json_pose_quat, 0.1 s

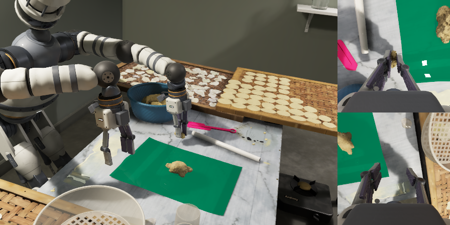R 542 -251 852, 17 -4 -99, -24 -97 0, 65. L 619 70 775, 15 2 -99, -20 -98 -5, 13. Camera 915 -886 1369, -30 83 -46, 92 37 7
{"right": {"position": [0.542, -0.251, 0.852], "rotation": [0.009, 0.989, -0.122, 0.085], "gripper": 0.065}, "left": {"position": [0.619, 0.070, 0.775], "rotation": [0.019, -0.992, 0.100, -0.073], "gripper": 0.013}}

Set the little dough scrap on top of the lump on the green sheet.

{"left": {"position": [0.620, 0.066, 0.778], "rotation": [0.017, -0.991, 0.104, -0.082]}}
